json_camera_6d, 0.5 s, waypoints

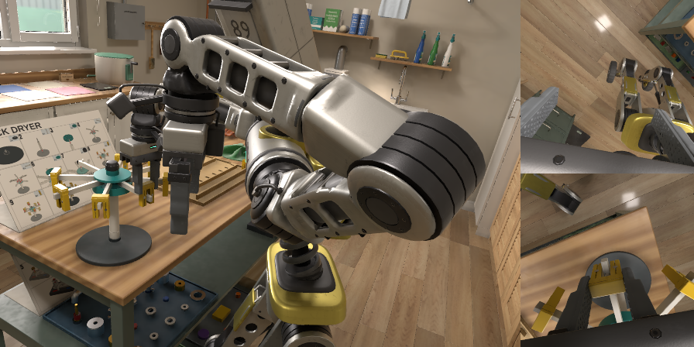R -275 30 909, -11 92 37, -58 25 -78, 35. L -103 40 523, -11 92 37, -4 -38 93, 110. Base. Camera 631, 11 -92 -37
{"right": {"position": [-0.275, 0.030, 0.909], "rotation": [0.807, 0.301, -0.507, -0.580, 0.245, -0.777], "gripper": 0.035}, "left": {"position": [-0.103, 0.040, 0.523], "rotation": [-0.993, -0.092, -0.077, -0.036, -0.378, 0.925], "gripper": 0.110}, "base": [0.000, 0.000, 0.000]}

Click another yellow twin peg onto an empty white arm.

{"right": {"position": [-0.277, 0.051, 0.918], "rotation": [0.808, 0.301, -0.507, -0.579, 0.245, -0.778], "gripper": 0.025}, "left": {"position": [-0.103, 0.040, 0.523], "rotation": [-0.993, -0.092, -0.077, -0.036, -0.378, 0.925], "gripper": 0.110}, "base": [0.000, 0.000, 0.000]}
